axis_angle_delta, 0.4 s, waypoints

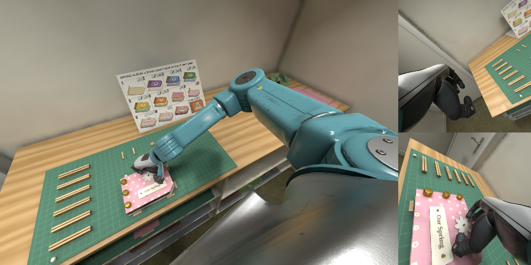R 446 -43 41, -5 8 -100, 80 59 1, 29, tips 16 17 106, 17 77 108, 6 44 65. L 362 417 406, 0 0 -100, -100 0 0, 13, tips 17 -27 107, 17 -67 108, 6 -44 74. Base. Head -37 47. Camera 123 -48 570, 54 -41 -73, -60 -80 0

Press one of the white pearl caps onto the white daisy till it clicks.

right position: 0.0 0.0 0.4; gripper: 2.9; thumb: 0.0 0.0 0.0; index: -0.1 0.0 0.0; middle: 0.0 -0.1 0.9
left position: 0.0 0.0 0.0; gripper: 1.3; thumb: 0.0 0.0 0.0; index: 0.1 0.0 0.0; middle: 0.0 0.0 0.0
base: 0.0 0.0 0.0
